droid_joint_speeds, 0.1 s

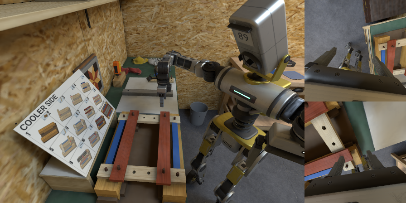R joints 69 84 -57 131 98 -100 93, 301 -318 200, -2 2 -100, -71 -71 0, 67. L joints 136 53 -104 98 -60 109 -106, 387 263 389, 0 0 -100, 46 -89 0, 110. Torso joints 467. Base. Camera 729 268 737, -41 -69 -60, -85 52 -1

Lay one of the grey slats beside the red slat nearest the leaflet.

[-0.25, 0.91, -0.17, -0.11, 0.10, 0.45, -1.07, 0.39, 0.00, -0.01, 0.00, -0.01, 0.00, 0.00, 0.00, 0.00, 0.000, 0.000, 0.000, 0.00]
